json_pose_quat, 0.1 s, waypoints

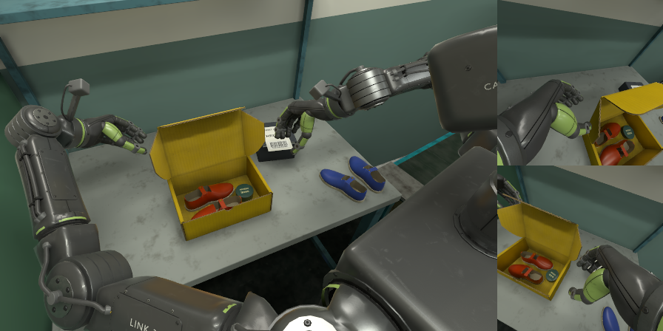R 416 -90 200, 6 39 -92, 99 -15 0, 48, tips 15 16 124, 21 78 126, 4 78 125, -13 79 121, -28 81 109. L 615 200 201, -32 -65 -69, -94 30 15, 47, tips 15 -16 124, 21 -78 125, 5 -78 125, -13 -79 121, -28 -81 109. Base. Camera 37 305 657, 57 -42 -71, -59 -81 1
{"right": {"position": [0.416, -0.090, 0.200], "rotation": [0.131, -0.742, -0.639, -0.155], "gripper": 0.048, "thumb": [0.015, 0.016, 0.124], "index": [0.021, 0.078, 0.126], "middle": [0.004, 0.078, 0.125], "ring": [-0.013, 0.079, 0.121], "little": [-0.028, 0.081, 0.109]}, "left": {"position": [0.615, 0.200, 0.201], "rotation": [0.353, 0.568, -0.723, 0.172], "gripper": 0.047, "thumb": [0.015, -0.016, 0.124], "index": [0.021, -0.078, 0.125], "middle": [0.005, -0.078, 0.125], "ring": [-0.013, -0.079, 0.121], "little": [-0.028, -0.081, 0.109]}, "base": [0.000, 0.000, 0.000]}

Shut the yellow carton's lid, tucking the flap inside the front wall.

{"right": {"position": [0.483, -0.129, 0.205], "rotation": [0.149, -0.733, -0.631, -0.205], "index": [0.021, 0.079, 0.126]}, "left": {"position": [0.615, 0.201, 0.201], "rotation": [0.349, 0.567, -0.726, 0.170], "gripper": 0.048, "thumb": [0.015, -0.015, 0.124], "middle": [0.004, -0.078, 0.125], "ring": [-0.013, -0.080, 0.121]}}
